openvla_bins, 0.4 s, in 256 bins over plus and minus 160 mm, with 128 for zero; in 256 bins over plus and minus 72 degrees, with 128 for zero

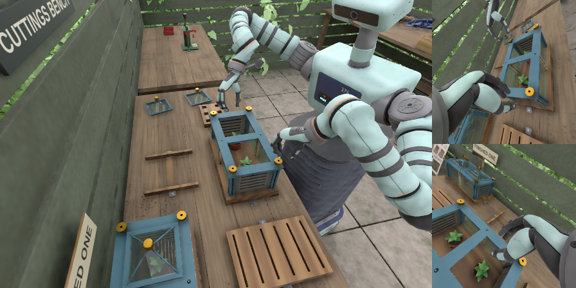R 56 -135 778, 23 86 46, -90 37 -23, 30, tips 13 18 104, 20 61 106, 6 61 105. L 197 27 617, 1 72 69, 85 36 -39, 17, tips 13 -24 105, 20 -54 105, 5 -54 105. Base. Camera 690, -1 -72 -69

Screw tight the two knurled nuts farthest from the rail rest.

131 116 148 143 91 122 97 128 128 128 128 128 128 128 128 128 128 128 128 128 128 128 54 128 128 128 128 128 128 128 128 128 128 128 128
